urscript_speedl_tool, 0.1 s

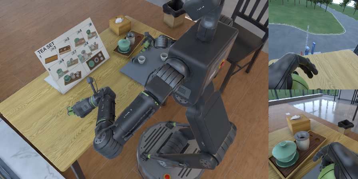R 62 1056 1192, -58 81 8, 12 -1 99, 38, tips 15 10 124, 15 83 125, 7 43 74, -10 40 66, -21 39 59. L -296 1003 682, -53 70 48, 67 0 74, 31, tips 15 -24 124, 24 -70 125, 6 -70 125, -10 -40 66, -21 -39 60. Base. Camera 1158, 1 78 62, 100 -1 0

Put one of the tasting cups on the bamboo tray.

speedl(in_tool([-0.080, -0.126, -0.030, -0.18, 0.17, 0.32]), a=5) # right
rq_move(147) # right
set_thumb([0.000, 0.000, 0.000]) # right
set_index([0.000, 0.000, 0.000]) # right
set_middle([0.000, 0.000, 0.000]) # right
set_ring([0.000, 0.000, 0.000]) # right
set_little([0.000, 0.000, 0.000]) # right
speedl(in_tool([-0.002, -0.002, -0.003, 0.00, 0.00, 0.00]), a=5) # left
rq_move(173) # left
set_thumb([0.000, 0.000, 0.000]) # left
set_index([0.000, 0.000, 0.000]) # left
set_middle([0.000, 0.000, 0.000]) # left
set_ring([0.000, 0.000, 0.000]) # left
set_little([0.000, 0.000, 0.000]) # left
set_base([0.000, 0.000, 0.00])
